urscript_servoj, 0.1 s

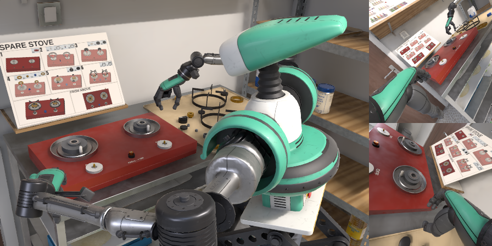R joints 113 79 -99 110 93 -53 -2, 534 -293 111, 2 0 -100, 85 53 1, 38, tips 15 21 124, 23 74 125, 6 75 125, -10 40 65, -21 39 59. L joints 55 99 -54 99 155 -53 -81, 478 382 120, 23 -32 -92, -52 76 -39, 90, tips 15 6 125, 21 -99 126, 4 -99 125, -12 -100 122, -28 -99 104. Torso joints 179. Base. Camera -115 938 729, 38 -81 -44, -89 -44 5
servoj([1.9663, 1.3798, -1.7335, 1.9152, 1.6264, -0.9187, -0.0379]) # right
rq_move(153) # right
set_thumb([0.015, 0.021, 0.124]) # right
set_index([0.023, 0.074, 0.125]) # right
set_middle([0.006, 0.075, 0.125]) # right
set_ring([-0.010, 0.040, 0.065]) # right
set_little([-0.021, 0.039, 0.059]) # right
servoj([0.9684, 1.7227, -0.9371, 1.7277, 2.7107, -0.9216, -1.4110]) # left
rq_move(16) # left
set_thumb([0.015, 0.006, 0.125]) # left
set_index([0.021, -0.099, 0.126]) # left
set_middle([0.004, -0.099, 0.125]) # left
set_ring([-0.012, -0.100, 0.122]) # left
set_little([-0.028, -0.099, 0.104]) # left
set_torso([0.179])
set_base([0.000, 0.000, 0.0000])

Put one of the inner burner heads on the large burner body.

servoj([1.9285, 1.4808, -1.7117, 1.8601, 1.7175, -0.9306, -0.2309]) # right
rq_move(170) # right
set_thumb([0.015, 0.026, 0.123]) # right
set_index([0.023, 0.070, 0.124]) # right
set_middle([0.006, 0.070, 0.124]) # right
set_ring([-0.010, 0.040, 0.064]) # right
set_little([-0.021, 0.039, 0.058]) # right
servoj([0.9683, 1.7229, -0.9366, 1.7283, 2.7093, -0.9212, -1.4099]) # left
set_index([0.021, -0.100, 0.126]) # left
set_little([-0.028, -0.100, 0.105]) # left
set_base([0.000, 0.000, -0.0001])
